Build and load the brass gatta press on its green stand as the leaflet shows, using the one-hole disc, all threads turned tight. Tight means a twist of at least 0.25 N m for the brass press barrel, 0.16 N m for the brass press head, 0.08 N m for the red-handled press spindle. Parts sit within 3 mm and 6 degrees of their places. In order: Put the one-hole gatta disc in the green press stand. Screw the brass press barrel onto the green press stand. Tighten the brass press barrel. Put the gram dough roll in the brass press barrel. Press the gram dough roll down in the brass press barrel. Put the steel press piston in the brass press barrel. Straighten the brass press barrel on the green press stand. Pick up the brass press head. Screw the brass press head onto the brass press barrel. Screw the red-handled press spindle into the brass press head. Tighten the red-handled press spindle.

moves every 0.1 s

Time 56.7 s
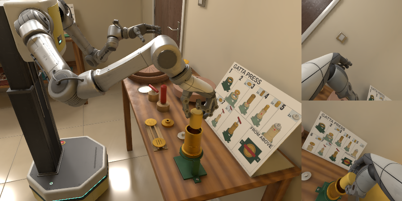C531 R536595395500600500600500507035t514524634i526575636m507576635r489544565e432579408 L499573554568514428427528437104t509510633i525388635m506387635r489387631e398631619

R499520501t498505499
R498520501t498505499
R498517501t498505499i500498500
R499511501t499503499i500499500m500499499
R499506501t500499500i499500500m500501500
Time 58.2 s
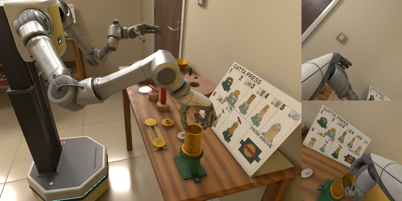C531 R536606395500600501600500507045t514520634i526581636m507582635r489543571e430584409 L499573554568514428427528437104t509510633i525388635m506387635r489387631e398631619

R499485501
R498481501
R498483501
R498488501
R499493501
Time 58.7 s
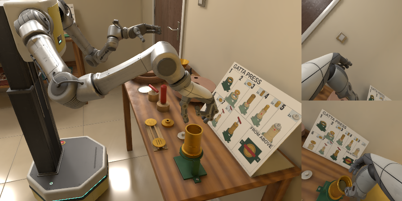C531 R536599395500600501600500507045t514520634i526581636m507582635r489543571e431581408 L499573554568514428427528437104t509510633i525388635m506387635r489387631e398631619

hold
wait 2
Rt500503500i500505500
Rt503517500i501524498m500514503r500499507
Rt508545494i502549489m499542500r498509536
Rt513568478i502559477m498564488r495553558
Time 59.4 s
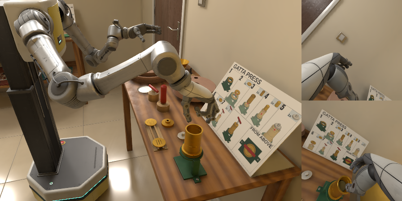C531 R536599395500600501600500507049t516537634i527606634m507599639r490542582e432580408 L499573554568514428427528437104t509510633i525388635m506387635r489387631e398631619

Rt514567467i502548472m497564474r492601535
Rt509541475i501525481m498541476r493599501
Rt504516487i500510490m499519485r498560479
Ri500502498m500504496
Rt500498501i501492508m500473518r501493505
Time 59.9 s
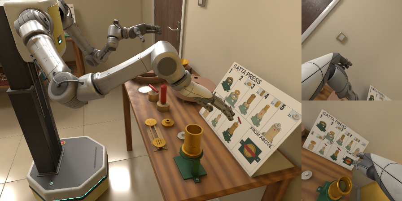C531 R536599395500600501600500507042t529601605i529653606m505664612r481651611e432580408 L499573554568514428427528437104t509510633i525388635m506387635r489387631e398631619

Rt499494500i502483515m500413519r503441520
Rt498490499i502472520m501385477r507397492
Rt498487497i502479514m501413438r507405448
Rt498488500i501487508r506449438
Rt499495497i500492504
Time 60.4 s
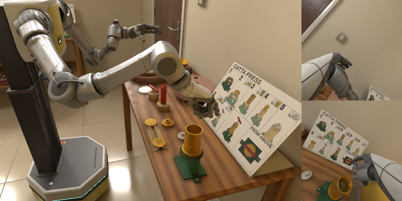C531 R536599395500600501600500507000t528588603i532625628m506543578r490539578e432580408 L499573554568514428427528437104t509510633i525388635m506387635r489387631e398631619

Rt500498497i499493503r500500490
Rt500499499m500501497r500501494
R496498500500500503500t500499499i500498501m500500497r500501495
R491496498499500510500t500499501
R487494496499500516500t500499501
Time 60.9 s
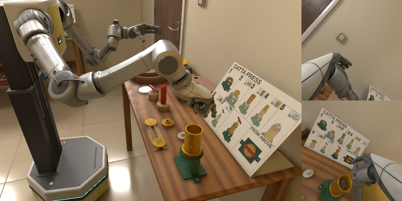C531 R534599394494600500600506507000t527586601i531619631m505543571r489540564e433578408 L499573554568514428428528437104t509510633i525388635m506387635r489387631e398631619

R486493496499500518500
R485494496499500519500
R485494496499500519500
R485495496499500519500
R486496496499500519500
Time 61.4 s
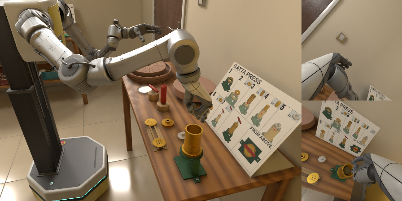C531 R526596391462592498592538507000t527585601i531619631m505543571r489540563e443566412 L499573554568514428428528437104t509510633i525388635m506387635r489387631e398631619

R487503497499500515500
R489514499499500509500
R492523500499500505500
R496525501
R498521502
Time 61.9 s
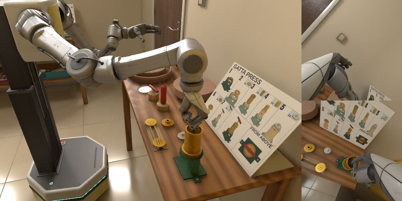C531 R522604390447585497584553506000t527585601i531619631m505543571r489540563e447565416 L499573554568515428427528437104t509510633i525388635m506387635r489387631e398631619

R497514502
R496507502
R493503503
R493499503
R494494502
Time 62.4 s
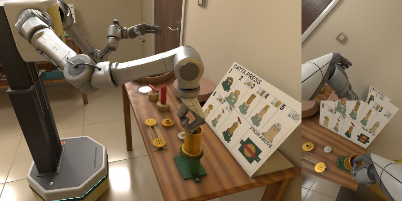C531 R520608391448585497585552506000t527585601i531619631m505543571r489540563e444569414 L499573554568514428427528437104t509510633i525388635m506387635r489387631e398631619

R499484501
R504473500
R506466499
R503467500
R499476500
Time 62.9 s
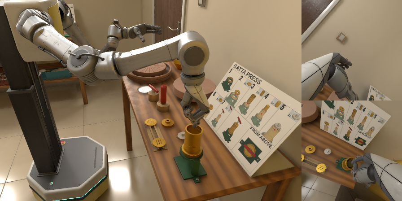C531 R522596390447585497585553506000t527585601i531619631m505543571r489540563e448561416 L499573554568514428428528437104t509510633i525388635m506387635r489387631e398631619

R498488500
R498496501
hold
hold
hold
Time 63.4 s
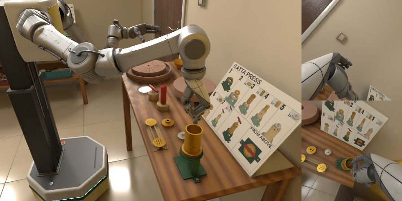C531 R522593390447585497585553506000t527585601i531619631m505543571r489540563e449559416 L499573554568514428427528437104t509510633i525388635m506387635r489387631e398631619

hold
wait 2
Rt498494508i499499501m500499503
Rt492469527i497497502m500501525r500501501
Rt487439534i496495503m500527555r500501504
Rt485424525i496495503m501562559r500501505
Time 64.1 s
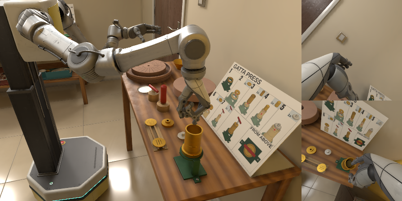C531 R522593390447585497585553506023t518545633i528615634m505552612r489541566e449559416 L499573554568514428427528437104t509510633i525388635m506387635r489387631e398631619

Rt489436508i497496502r500501505
Rt494459497m501541510r500502504
Rt497480496m501520501r500502503
Rm501511500
hold
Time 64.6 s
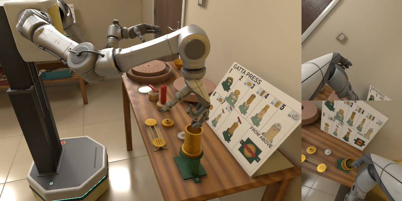C531 R522593390447585497585553506104t509490633i526612635m507612636r489543571e449559416 L499573554568514428427528437104t509510633i525388635m506387635r489387631e398631619

R499496504500499498500t500502501i500497501m500495500
R501491512499498494500t501506501i500494501m500490500
R502491520498498490500t501509501i500491500m500488500
R502499525497497486500t502510501i500490500m500489500
R502507526497497483500t501507500i500491499m500490500
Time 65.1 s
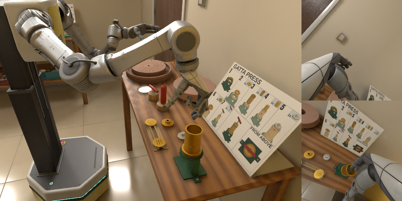C531 R524592398462592492592539508083t510501636i525601636m507598635r489543571e442566412 L499573554568514428427528437104t509510633i525388635m506387635r489387631e398631619

R502511526497497481500i500491500m500489500
R502512526497497481500t500502498i500490500m500489500
R502513527496496481500t501505499i500489500m500489500
R503516529497495482500t501508500i500489500m500489500
R505526534500495484500t502510500i500489500m500489500
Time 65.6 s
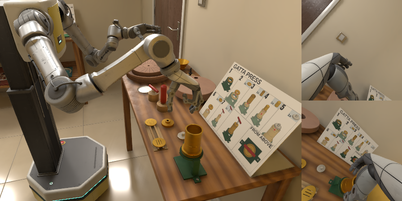C531 R527600411495599485599507513059t512508634i525585636m507581636r489543571e428585408 L499573554568514428427528437104t509510633i525388635m506387635r489387631e398631619

R507536536503494488500t502511500i500489500m500493500
R508544534505494494500t502511500i500493500m500495500
R508546531506495499500t502511500i500495500m500496500
R508548530507496502500t502511501i500496500
R508545529507496503500t500501500i500498500
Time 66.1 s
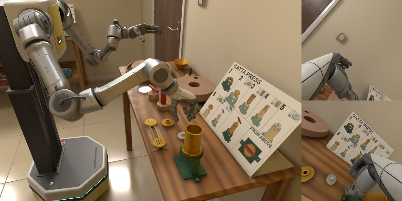C531 R532624428501600495598500522033t514525634i525574636m507573636r489543571e424600416 L499573554568515428427528437104t509510633i525388635m506387635r489387631e398631619

R507538525505496503500t500502499i500496499m500497499r500500498
R504529520504497502500t500502500i500499500m500500499r500500501
R502519514502499499500t500501500r500500501
R500511509501499498500t500504500i500499500m500499500r500500499
Rt500501500i500501500m500501501r499500500
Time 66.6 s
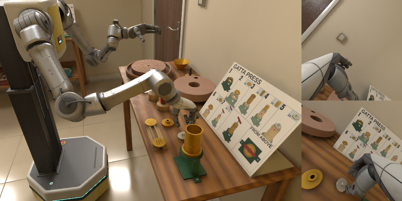C531 R534636436500600500597500526029t515526634i525572635m507572635r489544571e425606422 L499573554568514428427528437104t509510633i525388635m506387635r489387631e398631619

R499500501i500500499r499500500
Rt500501500i500501500r500500501
Rt500502500
hold
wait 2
R499510501500501500500
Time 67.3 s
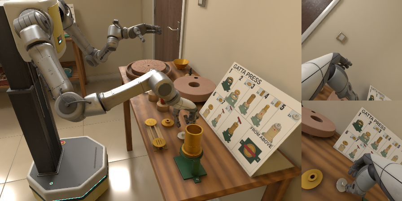C531 R534636436500600500597500526028t515529634i525573635m507573635r489544571e425606422 L499573554568514428427528437104t509510633i525388635m506387635r489387631e398631619

R499521501
R499524501
R499518500t500501500i500499500m500498500
R499514500t501504500i500495500m500495500
R499512501m500495500
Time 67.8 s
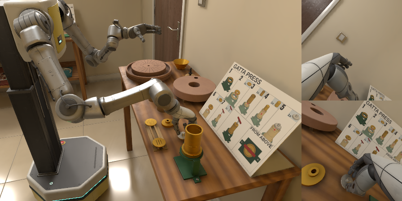C531 R534647436500600500597500525023t515531634i526570635m507570636r489544571e424609424 L499573554568515428427528437104t509510633i525388635m506387635r489387631e398631619

R499507501t501504500i500495500m500494500
Rt501503500i500495500m500494500
Rt500503500i500495500m500494500
Rt500503500i500495500m500494500
Rt501503500i500495500m500494500
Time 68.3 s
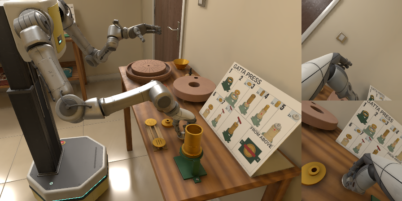C531 R534648436500600500597500525011t516535634i526563636m507562636r489544571e424610425 L499573554568514428427528437104t509510633i525388635m506387635r489387631e398631619

Rt501504500i500495500m500499499
Rt500501500i500498500m500498499
Rt500505499i499498499m500497498r500500499
Rt501509497i499497498m500494498r500500497
Rt501509497
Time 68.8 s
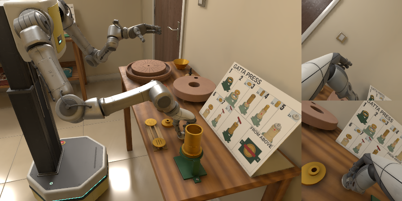C531 R534648436500600500597500525009t516536634i526561635m507560636r489544569e424610425 L499573554568515428427528437104t509510633i525388635m506387635r489387631e398631619

R499496500t501509497i499496498r500500497
R499482497500501500500t501509498r500500497
R499466492t501509498i499495499r500500497
R499454487500502500500t501509498m499494498r500500497
R499449482500503500500t501510497r500501497
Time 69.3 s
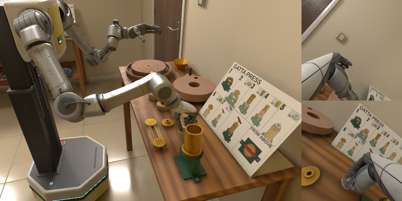C531 R534635432500600500597500523008t516536634i526561636m507560636r489544565e425606421 L499573554568514428427528437104t509510633i525388635m506387635r489387631e398631619

R499448480500503500500t501511497i499494498m499493497r500501497
R499449479500503500500t501512497r500501497
R499449479500503500500t501512497
R499449478500503500500t501512496r500501498
R498451476499503500500t501512496
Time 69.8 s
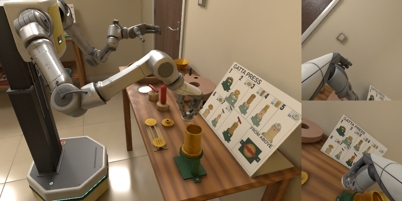C531 R535610420500600500598500518007t516537634i526561636m507560636r489545561e428593414 L499573554568514428427528437104t509510633i525388635m506387635r489387631e398631619

R498454473500504500500t501511496r500502499
R499466465500505500500t501511497
R499480457500506500500t501511497
R499491457500506500500t501511497
R499496463499505500500t501512497
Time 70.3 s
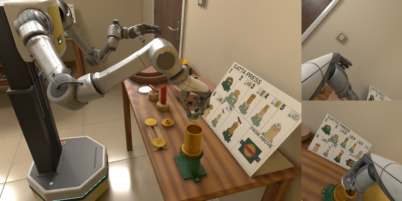C531 R535598400500600501600500508007t516537634i526561636m507560636r489547560e430582408 L499573554568515428427528437104t509510633i525388635m506387635r489387631e398631619

R499500475499503500500t501512496
R499501486499502500500t501512496
R498500494t500511496
R498499499t500511497
Rt500511497
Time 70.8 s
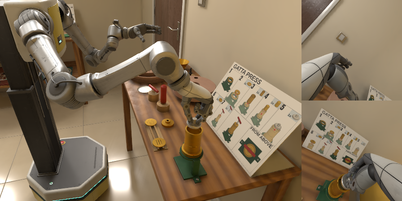C531 R535599394500600500600500506007t516537634i526561636m507560636r489547560e430580407 L499573554568514428427528437104t509510633i525388635m506387635r489387631e398631619

Rt500511497
Rt500512496
Rt500512496
Rt500511496
Rt500511497
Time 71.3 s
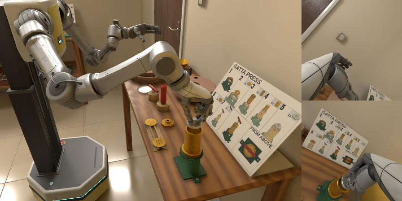C531 R535599394500600500600500506007t516537634i526561636m507560636r489547560e430580407 L499573554568515428427528437104t509510633i525388635m506387635r489387631e398631619

R499499501t500511497
R500505501500500499500t500511497
R501511502t500512497
R500513502t500512497
R499512501t500511496
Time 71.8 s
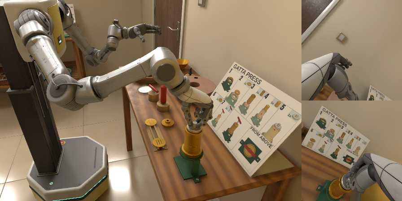C531 R536604395500600500600500506007t516537634i526561636m507560636r489547560e430582408 L499573554568515428427528437104t509510633i525388635m506387635r489387631e398631619

R498511501t500511496
R498510501t500509498i499496499m500495498
R499506502t500503499i500499499m500498499
R499503501t500500501i500501500m500501500
Rt500499500
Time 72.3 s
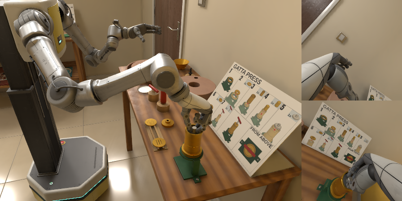C531 R536608395501600500600499506010t516535635i526562636m507560636r489547560e429585409 L499573554568514428427528437104t509510633i525388635m506387635r489387631e398631619

Ri500501500m500501500
Rt500499499i500501500m500502500
Rt499496500i500505500m500507500r500498504
Ri500506500m500509500r500497507
Rt500498500m500510500r500497507
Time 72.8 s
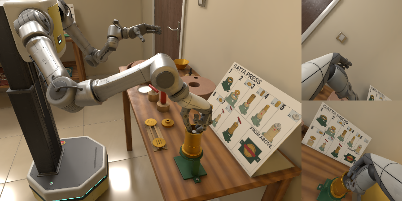C531 R536608395501600500600499506013t516535634i526564635m506563634r489544565e429585409 L499573554568514428427528437104t509510633i525388635m506387635r489387631e398631619

Ri500505501m500509501r500499506
Ri500505501m500509502r500500504
R499496503t499495501i500507501m500510502r500500503
R498485508500498500500t498490501i500511501m501515502
R496475516500497499500t497485501i500516501m501519502
